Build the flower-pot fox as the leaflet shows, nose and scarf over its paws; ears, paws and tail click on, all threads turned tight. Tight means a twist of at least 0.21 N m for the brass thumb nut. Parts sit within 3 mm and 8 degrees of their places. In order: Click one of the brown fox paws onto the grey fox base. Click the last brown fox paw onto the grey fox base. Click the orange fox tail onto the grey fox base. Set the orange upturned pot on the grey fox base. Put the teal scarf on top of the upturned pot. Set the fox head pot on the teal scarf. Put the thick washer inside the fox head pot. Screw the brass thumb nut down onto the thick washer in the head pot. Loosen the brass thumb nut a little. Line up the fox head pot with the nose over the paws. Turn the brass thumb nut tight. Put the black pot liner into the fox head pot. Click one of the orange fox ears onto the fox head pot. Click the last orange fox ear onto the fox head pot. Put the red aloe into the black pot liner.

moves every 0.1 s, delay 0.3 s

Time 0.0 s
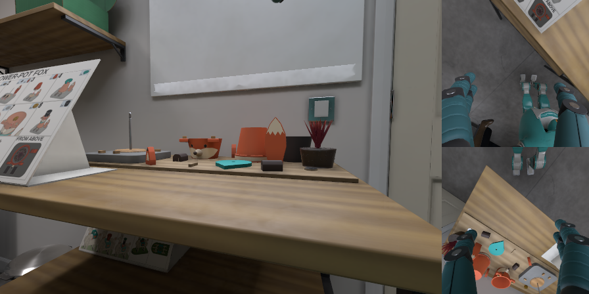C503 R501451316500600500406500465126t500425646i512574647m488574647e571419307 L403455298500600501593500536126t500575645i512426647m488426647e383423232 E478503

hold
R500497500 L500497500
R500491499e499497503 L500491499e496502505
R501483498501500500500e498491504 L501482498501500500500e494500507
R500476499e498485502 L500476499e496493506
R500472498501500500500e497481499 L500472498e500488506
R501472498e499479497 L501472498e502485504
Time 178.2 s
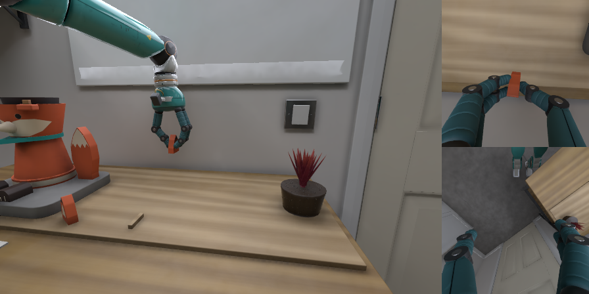C513 R579455255500600500432500573126t500425646i512574647m488574647e589426187 L466527388507600498403508524010t500512643i512486645m488486645e420456331 E546513

L454465486499523500500
L454465485499523500500
L455466485499523500500
L455466485500523501500
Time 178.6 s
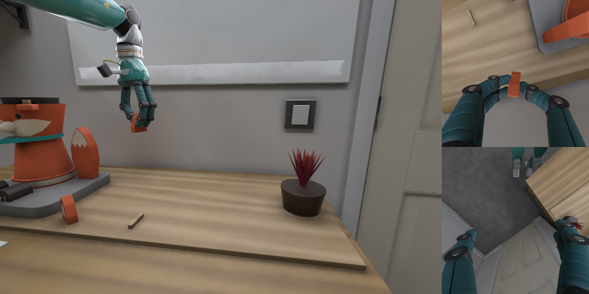C513 R579455255500600500432500573126t500425646i512574647m488574647e589426187 L445511382506600496417507556010t500512643i512486645m488486645e404451322 E546513

L453467485500522501500
L452469485499523500500e482503483
L450475484499523500500
L448482484499523500500
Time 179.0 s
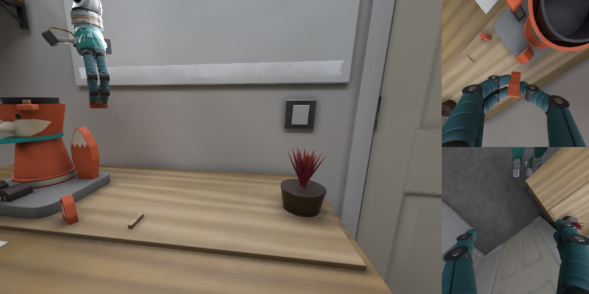C513 R579455255500600500432500573126t500425646i512574647m488574647e589426187 L425497375504600495441506580010t500512643i512486645m488486645e392450313 E546513

L446489483499523501500
L445493482500523501500e485495476
L449496483500521500500e488488476
L456498486500519500500e493485479
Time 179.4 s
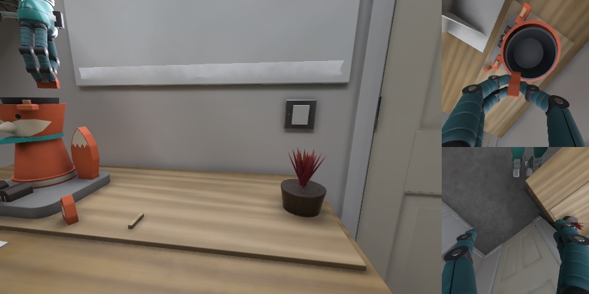C513 R579455255500600500432500573126t500425646i512574647m488574647e589426187 L399486368502600493476507597010t500512643i512486645m488486645e382451303 E546513

L467502490500515500500e495487484
L478507493500511501500e498491489
L489510497500507501500e498496493
L497512499500504501500
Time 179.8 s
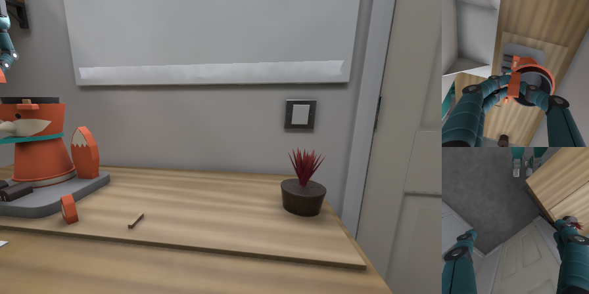C513 R579455255500600500432500573126t500425646i512574647m488574647e590426187 L380486362500600493503507600010t500512643i512486645m488486645e378446294 E546513

L500508500500502500500
L500503500
hold
hold
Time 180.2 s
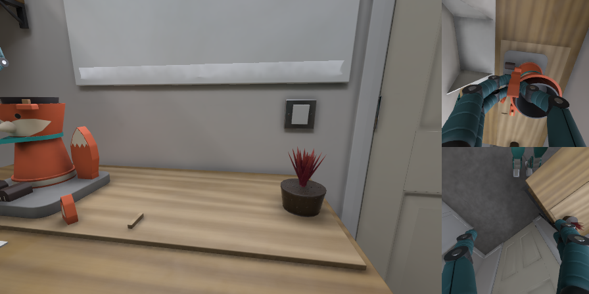C513 R579455255500600500432500573126t500425646i512574647m488574647e589426187 L377490361498600493511507599010t500512643i512486645m488486645e377445292 E546513

L500504501
L500508502
L500508501
L500505501
L500504500
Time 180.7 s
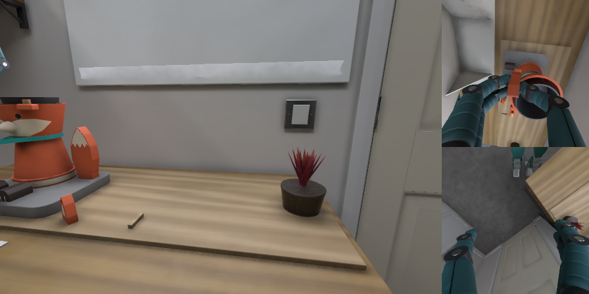C513 R579455255500600500432500573126t500425646i512574647m488574647e589426187 L377491361499600493511507599010t500512643i512486645m488486645e377445292 E546513

L501504500
L500504500
L500504500
hold
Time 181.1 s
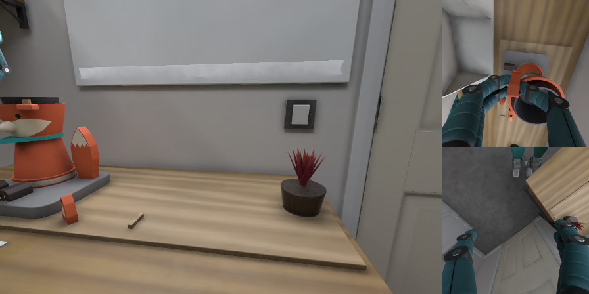C513 R579455255500600500432500573126t500425646i512574647m488574647e589426187 L377493361499600493511507599010t500512643i512486645m488486645e377445292 E546513

hold
hold
L500504500
L500507500
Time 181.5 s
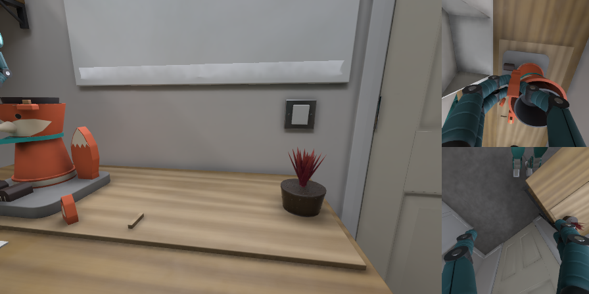C513 R579455255500600500432500573126t500425646i512574647m488574647e589426187 L377495361499600493511507599010t500512643i512486645m488486645e377445292 E546513

L500507500
L500508500
L500508501
hold
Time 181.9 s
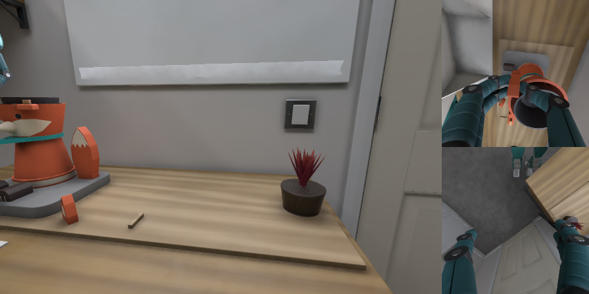C513 R579455255500600500432500573126t500425646i512574647m488574647e589426187 L377496361499600493511507599009t500512643i512486645m488486645e377445291 E546513

L500504501
L500500500
L500498500
L500496500
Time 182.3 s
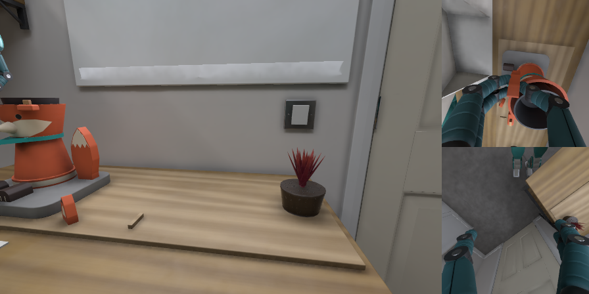C513 R579455255500600500432500573126t500425646i512574647m488574647e589426187 L377496361499600493511507599009t500512643i512486645m488486645e377445292 E546513

hold
Lt500474485m500524489
L500496500
hold
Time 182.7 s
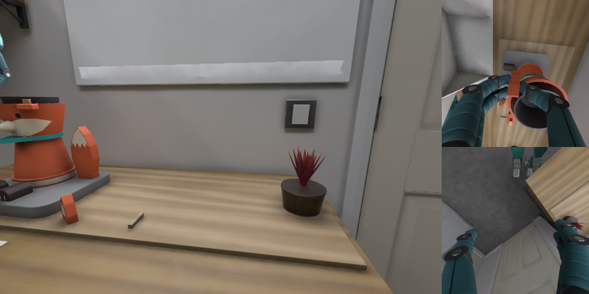C513 R579455255500600500432500573126t500425646i512574647m488574647e590426187 L377496361499600493511508599010t500512643i512486646m488485646e377445291 E546513

Lt500480489i500518492m500518492
Lt500493497i500506498m500506498
Lt500501500i500499500m500499500
Lt500502500i500498500m500498500
Lt500503500i500497500m500497500
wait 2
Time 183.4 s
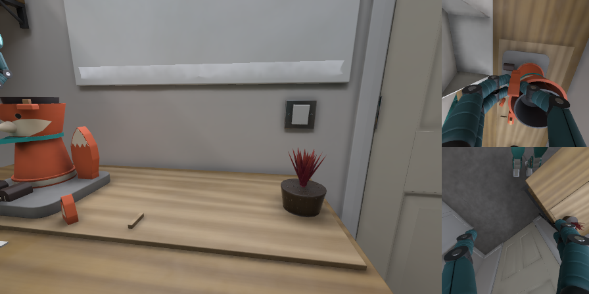C513 R579455255500600500432500573126t500425646i512574647m488574647e589426187 L377495361499600493511507599014t500515644i512484646m488483646e377445291 E546513

Lt500502500i500498500m500499500
Lt500503501i500498500m500499500
Lt500504501i500498500m500498500
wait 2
Li500499500
L500498500t500505500i500496500m500496500
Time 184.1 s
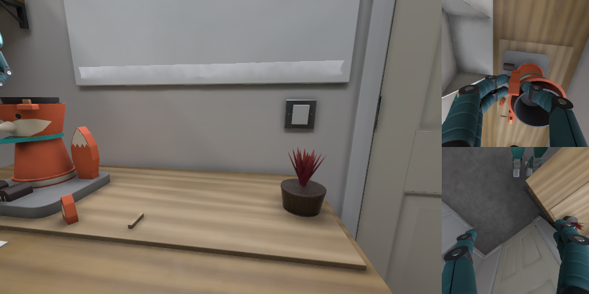C513 R579455255500600500432500573126t500425646i512574647m488574647e589426187 L377495361499600493511507599023t500520645i512480646m488480646e377445291 E546513

L500489500
L500479500
L502475499
L505477498
L513484494500502500500
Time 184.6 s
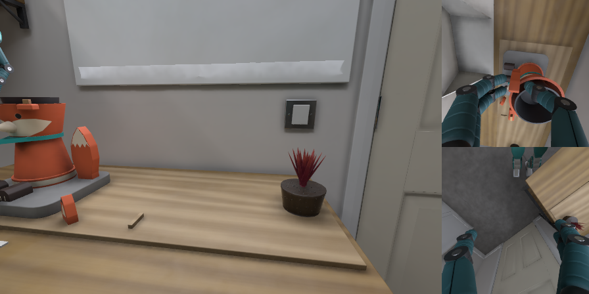C513 R579455255500600500432500573126t500425646i512574647m488574647e589426187 L377491361499600493511507599030t500524645i512477646m488477646e377445292 E546513

L523492490500505500500
L533503485500509500500
L540513482500511499500
L544520481499511499500
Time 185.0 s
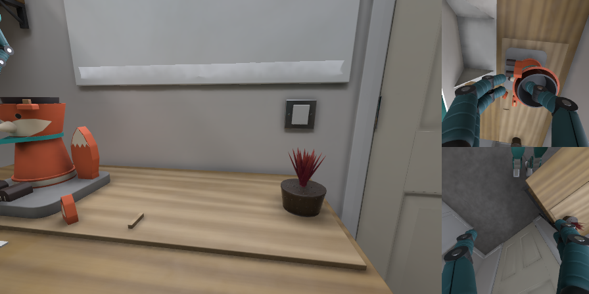C513 R579455255500600500432500573126t500425646i512574647m488574647e589426187 L383483359498600493514507599032t500525645i512476646m488476646e378443291 E546513

L545526480499512499500
L543532481500512499500
L540537482500512499500
L534542484499513499500
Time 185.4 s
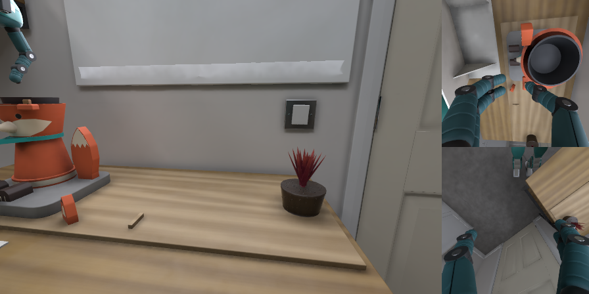C513 R579455255500600500432500573126t500425646i512574647m488574647e589426187 L401491350497600493531507595032t500525645i512476646m488476646e375442286 E546513

L530546486499513499500e501505507
L529548487500512499500e502505511
L528547488500512500500e505504515
L525543489500511500500
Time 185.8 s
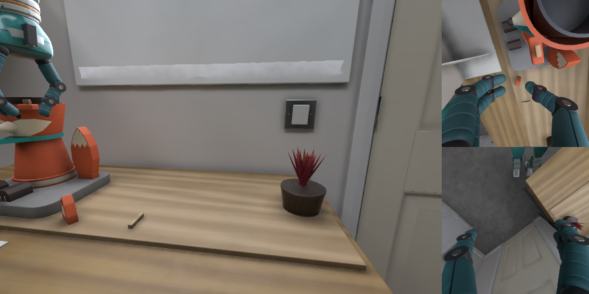C513 R579455255500600500432500573126t500425646i512574647m488574647e589426187 L415506343496600493547508588032t500525645i512476646m488476646e375443286 E546513

L522539490500510499500
L516529493500508499500
L510520495500505500500
L505510497
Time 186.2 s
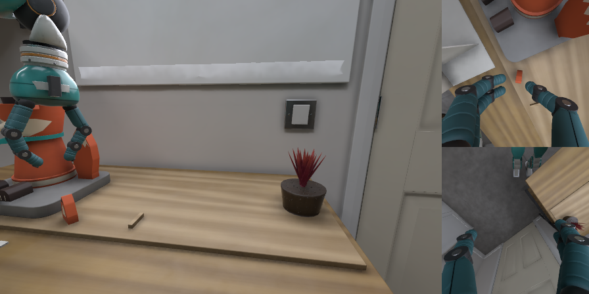C513 R579455255500600500432500573126t500425646i512574647m488574647e589426187 L428528337495600494562508578032t500525645i512476646m488476646e379445294 E546513

hold
hold
hold
L500510500
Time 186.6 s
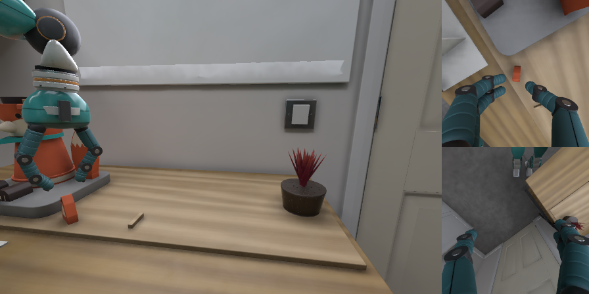C513 R579455255500600500432500573126t500425646i512574647m488574647e589426187 L431533336495600494566508575032t500525645i512476646m488476646e380445297 E546513

L501521499501501500500
L501526499
L500525499t500497500i500504500m500504500
L499519499t500496500
L500512500m500504500
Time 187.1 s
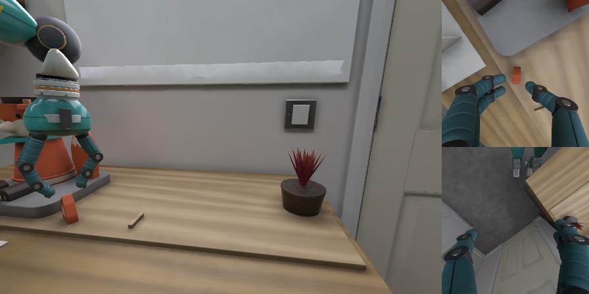C513 R579455255500600500432500573126t500425646i512574647m488574647e590426187 L431539336495600495566507574032t500525645i512476646m488476646e382446300 E546513

L500506500
Lt500491497i500507498m500507498
Lt500498500i500502500m500502500
Lt500492498i500507498m500506498
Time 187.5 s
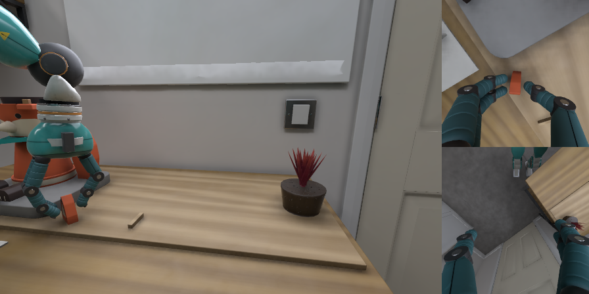C513 R579455255500600500432500573126t500425646i512574647m488574647e589426187 L431546336495600495566507574026t500522645i512480646m488479646e383446302 E546513

Lt500499502i500502501m500502501
Li500503501m500503501
Lt500499500i500501500m500501500
Lt500485493i500511495m500510495
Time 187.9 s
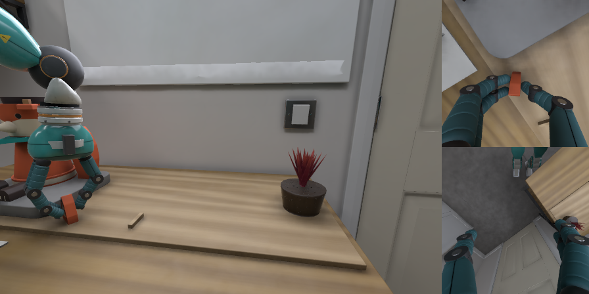C513 R579455255500600500432500573126t500425646i512574647m488574647e589426187 L431547336495600495566507574015t500516644i512485645m488484645e384447303 E546513

Lt500474485i500519490m500519490
Lt500472483i500522489m500521490
Lt500472484i500522490m500522491
hold
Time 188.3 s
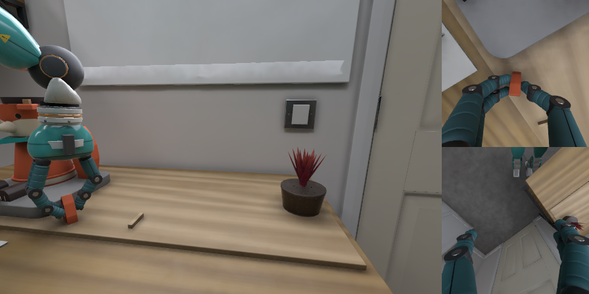C513 R579455255500600500432500573126t500425646i512574647m488574647e589426187 L431547336495600495566507574011t500514644i512486645m488486645e384447303 E546513

Lm500522490
hold
L500498500
L500488501500499500500
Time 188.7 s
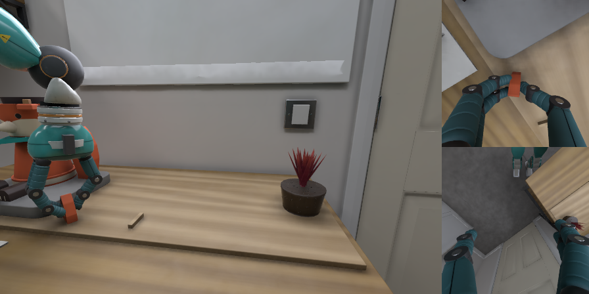C513 R579455255500600500432500573126t500425646i512574647m488574647e589426187 L431547336495600495566507574010t500513643i512487645m488486645e384447303 E546513

L498475502500496499500e491499487
L493461505500492499500e487498480
L487451509500489500500e488496478
L482447512499487501500e491496480
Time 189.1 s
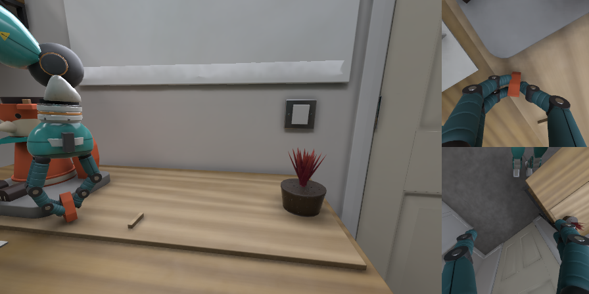C513 R579455255500600500432500573126t500425646i512574647m488574647e590426187 L431544336495600495566507575010t500513643i512487645m488486645e383446302 E546513

L481445515499486500500e493497483
L480445516499486500500e495498488
L478445517500486500500e498498493
L476447518500486500500e500497498
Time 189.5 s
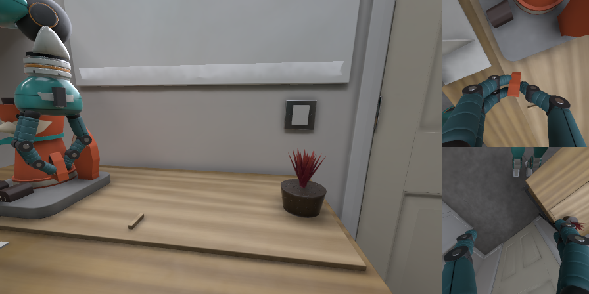C513 R579455255500600500432500573126t500425646i512574647m488574647e589426187 L426525339496600494554507584010t500513643i512487645m488486645e378445293 E546513

L475450519499486500500e503497504
L474457520499487500500e504498508
L473468521500489501500e506499510
L477483518500491501500e505499509
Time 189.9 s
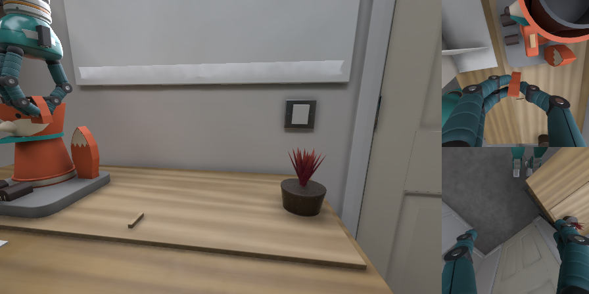C513 R579455255500600500432500573126t500425646i512574647m488574647e589426187 L415498348499600493533507594010t500513643i512486645m488486645e376443289 E546513

L483497513500494501500e504500507
L490505507500496501500
L497511502500497501500
L500509500
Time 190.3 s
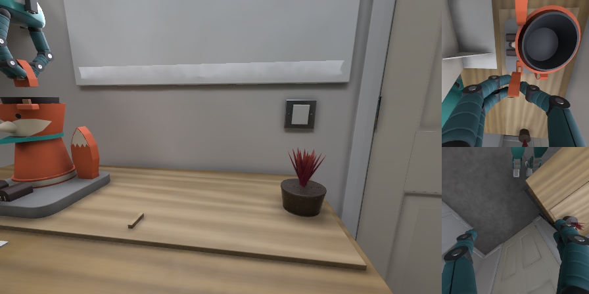C513 R579455255500600500432500573126t500425646i512574647m488574647e590426187 L405487355500600492519507598010t500513643i512486645m488486645e378443292 E546513

hold
hold
hold
L501503499
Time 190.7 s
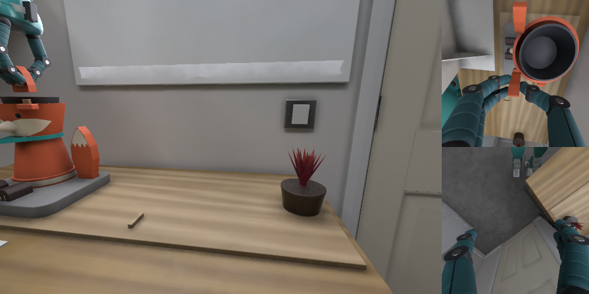C513 R579455255500600500432500573126t500425646i512574647m488574647e589426187 L403490357499600492514508599010t500513643i512486645m488486645e378443292 E546513

L501506498
L500506498
L500504500
L500504500
L500504500t500474485i500523489
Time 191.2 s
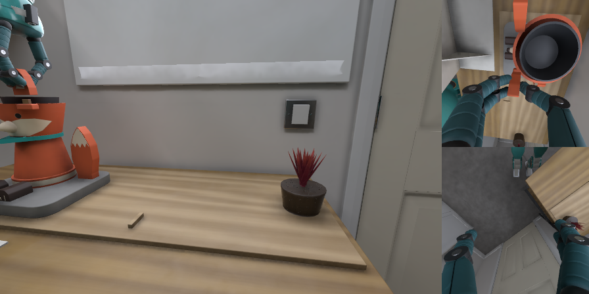C513 R579455255500600500432500573126t500425646i512574647m488574647e589426187 L403491356499600493514508599010t500513643i512486645m488486645e378443292 E546513

L500504500
L500504500
L500503500
hold
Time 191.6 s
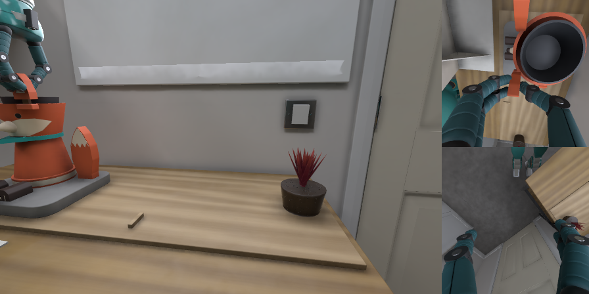C513 R579455255500600500432500573126t500425646i512574647m488574647e590426187 L403493356499600493514508599010t500513643i512486645m488486645e378443291 E546513

hold
Lm500523488
L500500500
L500503500
L500506500
